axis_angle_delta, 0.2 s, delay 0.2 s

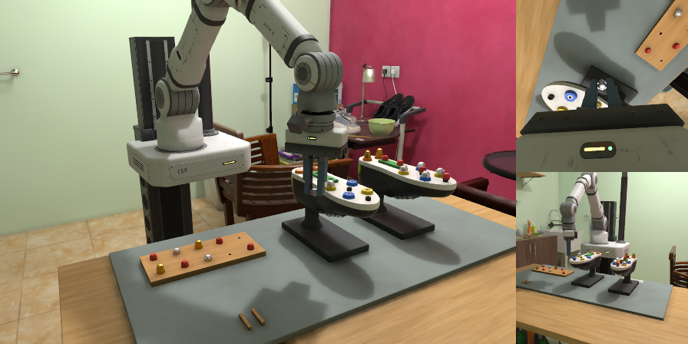R 664 52 180, -1 0 -100, -85 -53 1, 14. Base. Camera 1236 -423 445, -82 49 -30, 52 85 -2

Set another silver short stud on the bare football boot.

position: 3.9 4.8 2.0; rotation: 0.02 -0.01 1.00 32.5; gripper: 0.0
base: 0.0 0.0 0.0
